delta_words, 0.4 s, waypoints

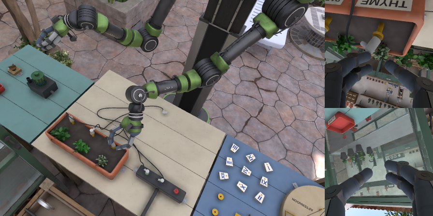R -428 662 714, -71 44 -55, 54 -15 -83, 20, tips 0 -19 145, 12 18 146, -12 18 146. L -81 852 357, -56 68 -47, 76 20 -62, 21, tips 0 18 145, 12 -21 147, -12 -17 147. Base. Camera 1006, 12 83 55, 99 -14 0

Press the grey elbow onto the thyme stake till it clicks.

R left 3 down 2 near 4 tipaway 0t500499500i500500500m500500500 L right 4 down 12 near 3 tipright 3 close 5t500500500i500511500m500500500 B500500500
